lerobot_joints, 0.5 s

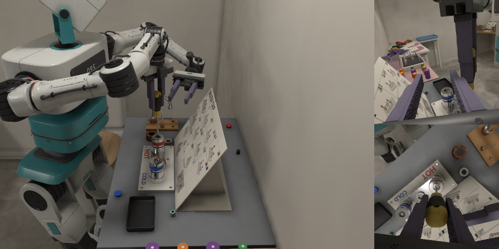R joints 105 -11 -84 86 105 -93 -54, 317 138 253, 0 1 -100, 47 88 1, 32. L joints 74 80 -92 104 -8 63 76, 389 182 267, 0 -99 -13, -100 0 0, 52. Torso joints 381. Base. Camera 723 -858 840, -23 81 -53, 96 29 3
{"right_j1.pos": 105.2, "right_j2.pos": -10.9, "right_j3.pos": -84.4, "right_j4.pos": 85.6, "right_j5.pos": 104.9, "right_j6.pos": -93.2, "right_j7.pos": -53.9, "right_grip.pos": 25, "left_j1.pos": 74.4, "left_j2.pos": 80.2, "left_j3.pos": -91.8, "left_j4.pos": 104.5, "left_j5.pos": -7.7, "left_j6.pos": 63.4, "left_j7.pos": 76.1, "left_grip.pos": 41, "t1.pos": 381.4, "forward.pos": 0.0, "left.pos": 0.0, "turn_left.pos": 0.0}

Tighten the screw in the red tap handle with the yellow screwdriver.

{"right_j1.pos": 110.2, "right_j2.pos": -11.1, "right_j3.pos": -89.4, "right_j4.pos": 84.9, "right_j5.pos": 110.1, "right_j6.pos": -88.4, "right_j7.pos": 9.7, "right_grip.pos": 0, "left_j1.pos": 74.4, "left_j2.pos": 80.1, "left_j3.pos": -91.8, "left_j4.pos": 104.4, "left_j5.pos": -7.7, "left_j6.pos": 63.4, "left_j7.pos": 76.1, "left_grip.pos": 41, "t1.pos": 382.0, "forward.pos": 0.1, "left.pos": 0.0, "turn_left.pos": 0.0}
